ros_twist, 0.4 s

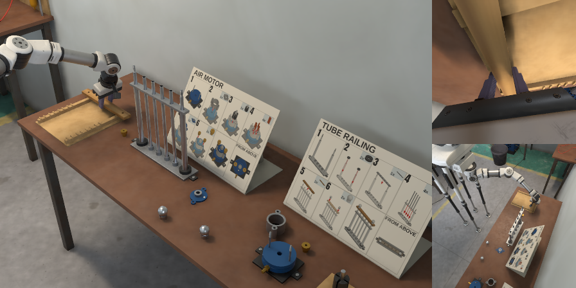R 875 223 25, 0 36 -93, -100 0 0, 33. Base. Camera -95 -1387 1117, 58 57 -58, 70 -71 0

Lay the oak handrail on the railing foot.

twist: {linear: {x: -0.012, y: -0.032, z: 0.157}, angular: {x: 0.00, y: 0.00, z: 0.00}}
gripper: {position: 0.020}
cmd_vel: {linear: {x: 0.000, y: 0.000}, angular: {z: 0.000}}
